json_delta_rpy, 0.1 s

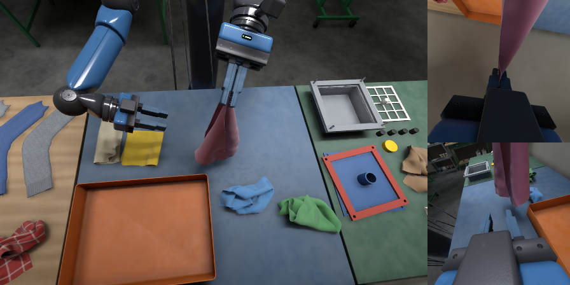R 462 -113 200, 1 93 -38, 100 -1 0, 32. L 522 55 400, 85 -22 -47, 18 97 -14, 6. Base. Camera 738 10 704, -39 5 -92, 0 100 6

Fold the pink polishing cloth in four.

{"left": {"grip": 0.06}}
